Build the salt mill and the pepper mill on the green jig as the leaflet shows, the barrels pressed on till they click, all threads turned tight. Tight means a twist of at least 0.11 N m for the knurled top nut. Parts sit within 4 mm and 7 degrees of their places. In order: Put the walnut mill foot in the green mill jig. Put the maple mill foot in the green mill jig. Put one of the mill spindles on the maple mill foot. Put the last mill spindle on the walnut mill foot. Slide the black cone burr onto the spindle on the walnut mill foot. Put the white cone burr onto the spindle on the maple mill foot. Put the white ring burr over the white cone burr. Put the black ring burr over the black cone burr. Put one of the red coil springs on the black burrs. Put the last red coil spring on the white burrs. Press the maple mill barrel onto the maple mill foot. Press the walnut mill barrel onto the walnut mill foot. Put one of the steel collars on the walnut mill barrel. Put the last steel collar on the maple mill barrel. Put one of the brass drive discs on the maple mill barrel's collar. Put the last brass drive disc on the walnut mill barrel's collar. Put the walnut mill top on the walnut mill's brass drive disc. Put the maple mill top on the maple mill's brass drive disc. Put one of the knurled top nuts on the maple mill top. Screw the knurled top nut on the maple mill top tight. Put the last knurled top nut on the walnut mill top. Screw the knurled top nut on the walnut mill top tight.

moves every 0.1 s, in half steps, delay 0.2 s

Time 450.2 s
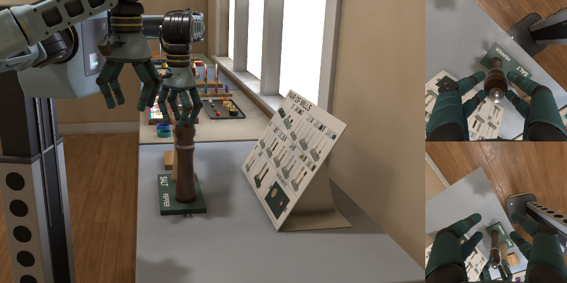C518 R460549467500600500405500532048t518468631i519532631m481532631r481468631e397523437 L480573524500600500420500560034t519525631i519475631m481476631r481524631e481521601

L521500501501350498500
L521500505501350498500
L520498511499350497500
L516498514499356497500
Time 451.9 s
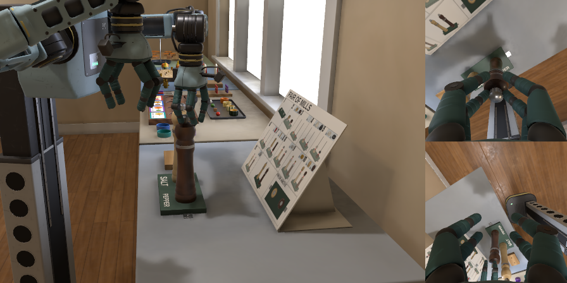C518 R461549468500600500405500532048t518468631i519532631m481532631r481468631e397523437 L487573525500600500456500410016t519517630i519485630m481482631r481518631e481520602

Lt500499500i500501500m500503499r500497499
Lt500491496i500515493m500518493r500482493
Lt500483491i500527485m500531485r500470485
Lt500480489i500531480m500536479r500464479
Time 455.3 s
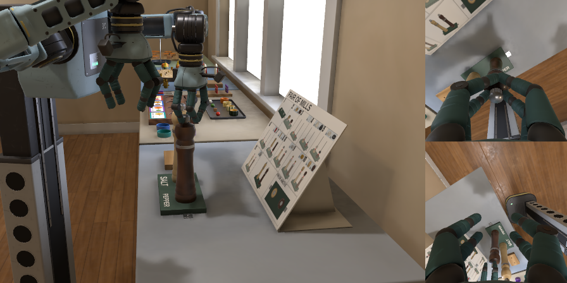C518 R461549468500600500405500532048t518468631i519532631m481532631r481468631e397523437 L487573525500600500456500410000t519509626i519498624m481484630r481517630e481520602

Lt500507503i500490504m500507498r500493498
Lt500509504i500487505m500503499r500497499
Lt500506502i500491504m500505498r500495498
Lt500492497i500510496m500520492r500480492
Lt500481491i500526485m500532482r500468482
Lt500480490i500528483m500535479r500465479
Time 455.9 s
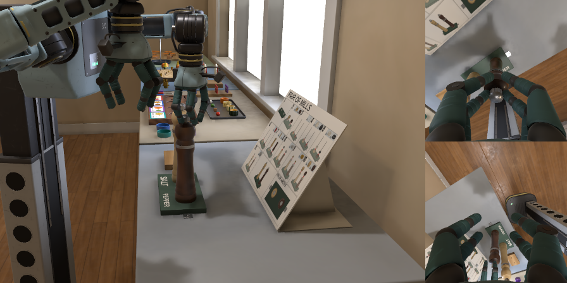C518 R461549467500600500405500532048t518468631i519532631m481532631r481468631e397523437 L487573525500600500456500410013t519517630i519488628m481482631r481518631e481520602

Lt500488494i500518488m500534480r500466480
Lt500494497i500509495m500526487r500474487
Lt500501501i500501500m500517493r500483493
Lt500507503i500491504m500507498r500493498
Lt500509504i500487505m500503499r500497499
L497498501500506500500t500506502i500490503m500505498r500495498
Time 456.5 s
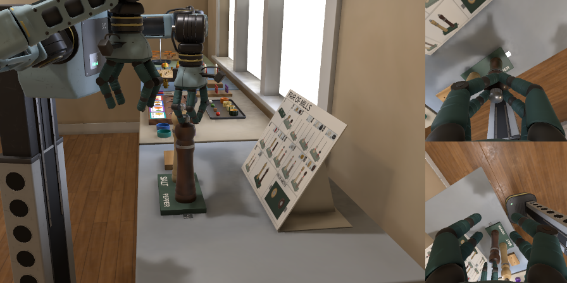C518 R461549468500600500405500532048t518468631i519532631m481532631r481468631e397523437 L487573525500600500456500410000t519510627i519497625m481483631r481517631e481520602

L497498501500516500500t500493497i500509496m500520492r500480492
L496498499500524500500t500481490i500525485m500532482r500468482
L496498499500528500500t500480489i500528482m500535479r500464479
L494498498500528500500t500488494i500518488m500534480r500466480
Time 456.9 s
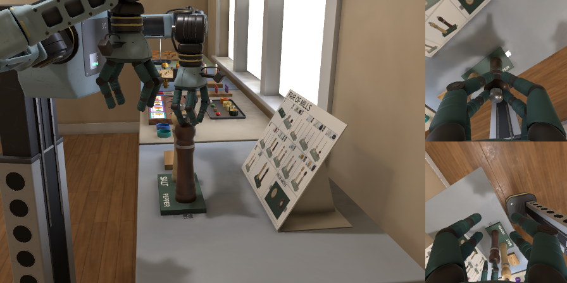C518 R461549468500600500405500532048t518468631i519532631m481532631r481468631e397523437 L487573525500600500452500412002t519512628i519493627m481483631r481517631e481520602

L496498501500528500500t500495498i500509495m500526487r500474487
L499498504500496500500t500501501i500500501m500517493r500483493
Lt500508503i500491504m500507497r500493497
Lt500509504i500488505m500503499r500497499
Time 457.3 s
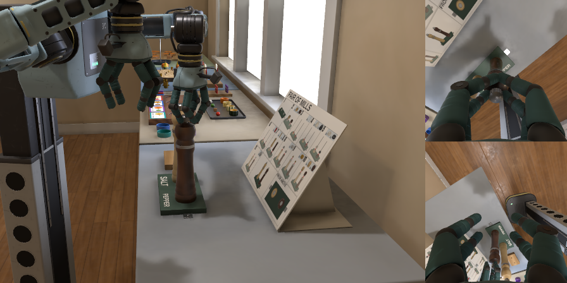C518 R460549468500600500405500532048t518468631i519533631m481532631r481468631e397523437 L487573525500600500440500420000t519509626i519498624m481483631r481517630e481520601

Li500490504m500504499
Lt500502501i500495502
Lt500495498i500506498m500512496r500488496
Lt500485493i500521489m500526488r500475488
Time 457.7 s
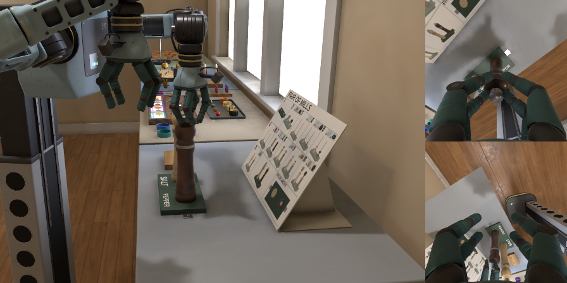C518 R460549468500600500405500532048t518468631i519532631m481532631r481468631e397523437 L487573525500600501445500416014t519517630i519487629m481482631r481518631e481520601

L496500501500510500500t500478489i500530481m500536479r500464479
L496500501500520500500t500483491i500524485
L494498498500528500500t500491496i500513492m500529484r500470484
L494498498500532500500t500498499i500504498m500521490r500479491
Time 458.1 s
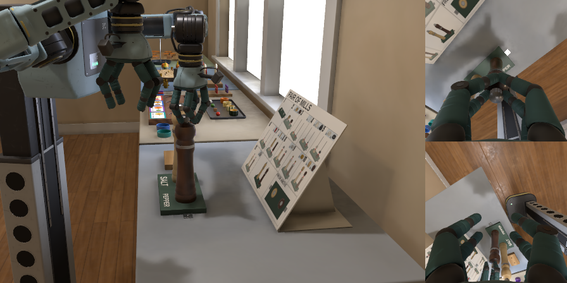C518 R461549468500600500405500532048t518468631i519532631m481532631r481468631e397523437 L487573525500600501443501418000t519508626i519498624m481484631r481517630e481520601

L496498499500524500500t500504502i500495502m500511496r500489496
L496498501498516499500t500509503i500488505m500503499r500497499
Lt500508503m500504499
Lt500498499i500502499m500515494r500486494
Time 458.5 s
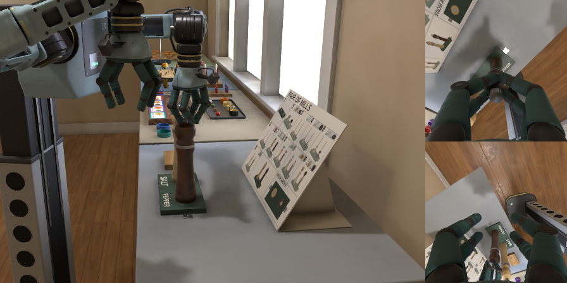C518 R460549468500600500405500532048t518468631i519532631m481532631r481468631e397523437 L487573524500600501432501427000t519511628i519496626m481483631r481517631e481520601

Lt500485493i500520489m500528486r500472486
Lt500479489i500529481m500536478r500464479
Lt500485492i500522486m500535479
L499498502500502500500t500492497i500512493m500529485r500471486
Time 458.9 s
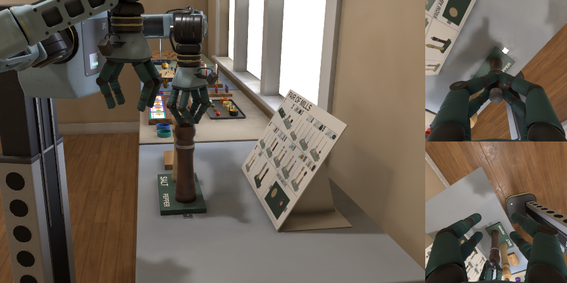C518 R461549468500600500405500532048t518468631i519532631m481532631r481468631e397523437 L486573524500600500430500428000t519509626i519497625m481483631r481517630e481520601

L497498501500512500500t500498500i500503499m500520492r500480492
L496498501500522500500t500505502i500494502m500511496r500490496
L496498501500522500500t500509503i500488505m500504499r500496499
Lr500496499
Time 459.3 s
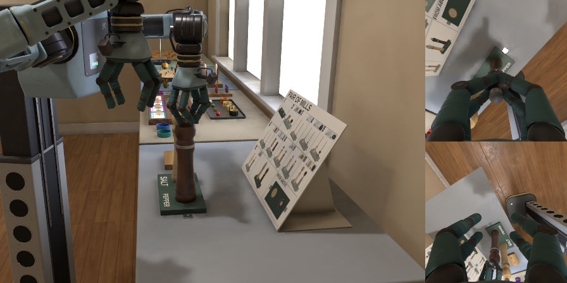C518 R460549468500600500405500532048t518468631i519532631m481532631r481468631e397523437 L486573524500600500428500431000t519509627i519497625m481483631r481517631e481520601

Lt500496499i500505498m500518493r500482494
Lt500483492i500522487m500531484r500469484
Lt500479490i500529482m500536479r500464479
Lt500486493i500520487
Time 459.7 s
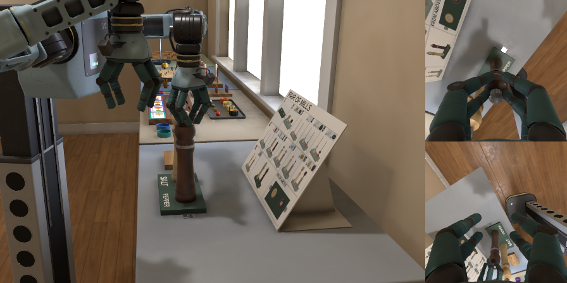C518 R461549467500600500405500532048t518468631i519532631m481532631r481468631e397523437 L486573524500600500423500436004t519513629i519492627m481483631r481517631e481520600

Lt500493497i500511494m500528486r500473486
Lt500499500i500502499m500519492r500481492
L497498503t500506502i500493503m500509497r500491497
Lt500509503i500488505m500503499r500497499
L497498503i500489504
Lt500495498i500505497m500518493r500483493
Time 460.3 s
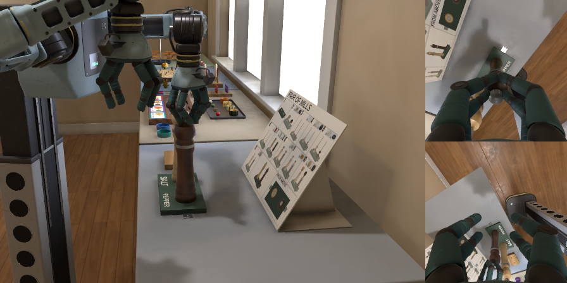C518 R460549467500600500405500532048t518468631i519532631m481532631r481468631e397523437 L486573524500600500423500436000t519512628i519495626m481483631r481517631e481520601

Lt500483492i500523487m500531484r500470484
Lt500479490i500529482m500536479r500465479
Lt500487493i500520487
Lt500493497i500510494m500526486r500473486
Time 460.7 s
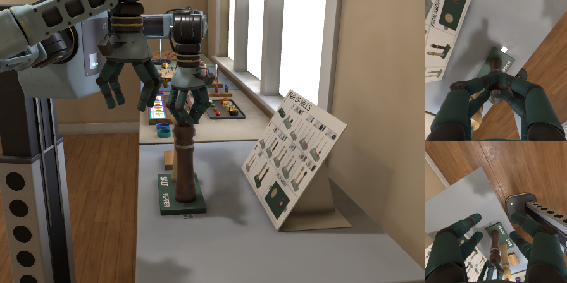C518 R461549467500600500405500532048t518468631i519532631m481532631r481468631e397523437 L486573524500600500423500437000t519508626i519498624m481484631r481516630e481520601

L497498503500502500500t500500501i500501499m500517492r500482492
L497498503500510500500t500506503i500492504m500508497r500492498
L496498501500520500500t500509503i500488505m500503499r500497499
L494498500500528500500
L494498500500530500500t500495498i500506497m500517493r500483493
L494498500500524500500t500483492i500523486m500530484r500470484
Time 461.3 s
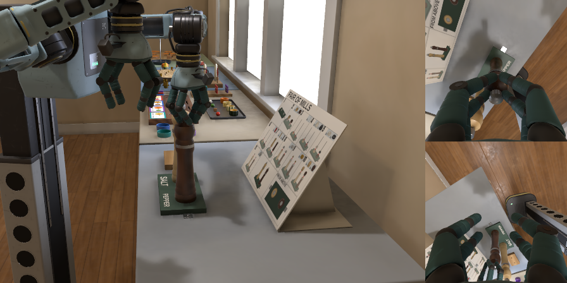C518 R460549467500600500405500532048t518468631i519532631m481532631r481468631e397523437 L486573524500600500420500440005t519514629i519492627m481483631r481517631e481520601

Lt500479489i500529481m500535478r500465479
L497498503t500486493i500520487m500534479
Lt500493497i500510494m500527486r500474486
Lt500499500i500502499m500518492r500482492
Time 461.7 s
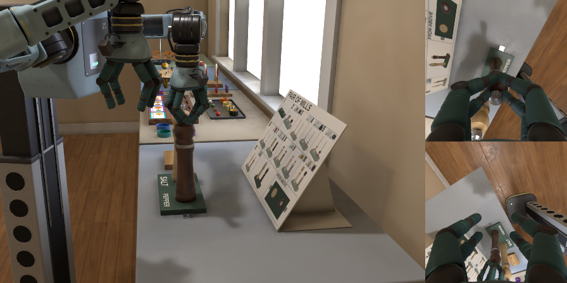C518 R461549467500600500405500532048t518468631i519532631m481532631r481468631e397523437 L485573523500600500413500451000t519508626i519498624m481485630r481516630e481520600

Lt500506502i500493503m500508497r500492497
Lt500509503i500487505m500502499r500498499
L497498503500504500500t500507503i500490504m500504499r500496499
L495498502500516500500t500494498i500508496m500519492r500481492
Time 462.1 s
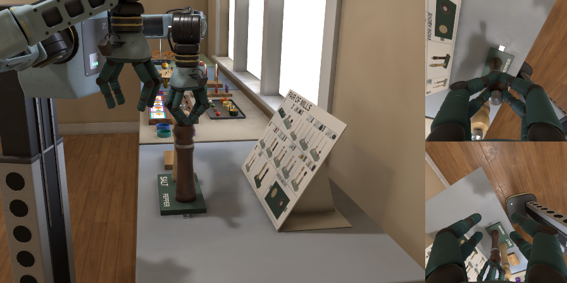C518 R460549468500600500405500532048t518468631i519532631m481532631r481468631e397523437 L485573523500600500412500452000t519512628i519495625m481484631r481516630e481520600

L494498500500522500500t500482491i500525485m500532482r500469483
L496498501500520500500t500480490i500528483m500535479r500466480
Lt500488494i500518489m500533481r500467481
Lt500494498i500508496m500524488r500476488
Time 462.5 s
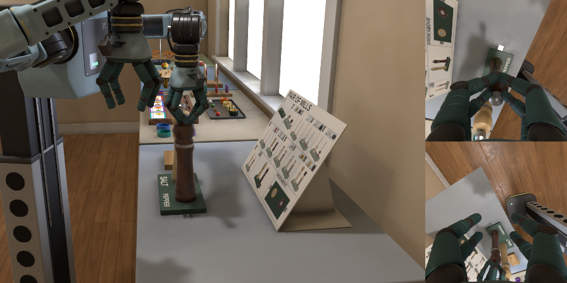C518 R461549467500600500405500532048t518468631i519532631m481532631r481468631e397523437 L485573523500600500409500459000t519508626i519498624m481485630r481515630e481520600

Lt500499501i500501501m500505498r500494498
Lt500511505i500484507m500489505r500510505
Lt500510503i500487505m500493503r500507503
Lt500506503i500488505m500492504r500507504
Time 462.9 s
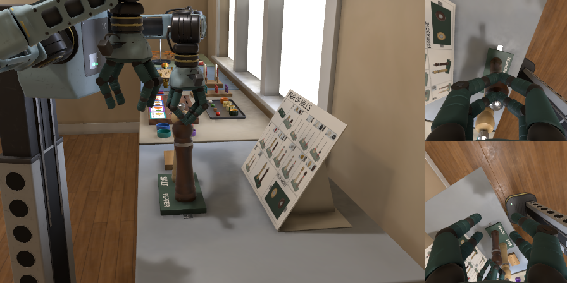C518 R460549467500600500405500532048t518468631i519532631m481532631r481468631e397523437 L485573523500600500407500462000t519510628i519497625m481495627r481506627e481520600

Lt500500501i500495502r500504502
Lt500501500i500495501m500494501r500506501
Lt500506500i500492501m500491500r500509500
Lt500508500i500491500m500490500r500510500
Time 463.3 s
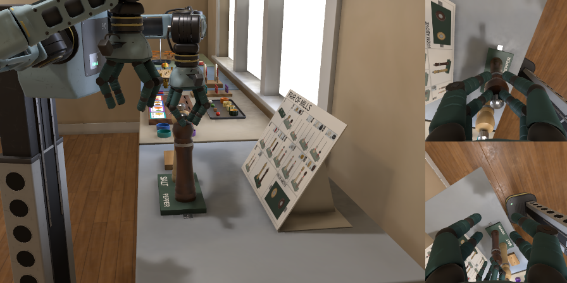C518 R461549467500600500405500532048t518468631i519532631m481532631r481468631e397523437 L485573523500600500407500462016t519517631i519485631m481486631r481514631e481520600

Li500493500
L497498503
Li500499500
hold
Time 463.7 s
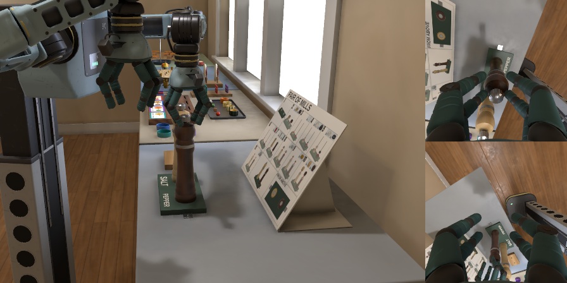C518 R460549468500600500405500532048t518468631i519532631m481532631r481468631e397523437 L485573523500600500407500462033t519525631i519476631m481476631r481524631e481520600

L499498504500492500500t500499500
L502500505500470500500r500499500
L506500508500442500500
L511500512500406500500
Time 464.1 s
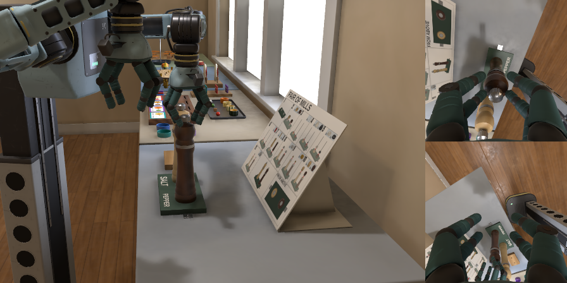C518 R460549467500600500405500532048t518468631i519532631m481532631r481468631e397523437 L485573523500600500408500460033t519525631i519475631m481476631r481525631e481520600

L511498517500388500500
L509498516501394498500
L506498515501416498500
L501498511501448498500
